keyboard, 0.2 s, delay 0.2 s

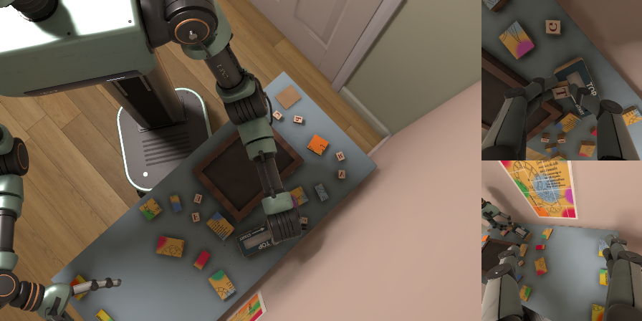R -339 1078 -184, 75 61 -26, -47 22 -85, 126, tips 0 -75 146, 12 74 147, -12 74 147. L 104 1272 22, 0 100 3, -14 3 -99, 19, tips 0 19 145, 12 -14 146, -12 -20 147. Base. Camera 1361, 0 99 17, 100 0 0

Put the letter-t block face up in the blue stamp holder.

L> d1 f1 s6 q5 x15
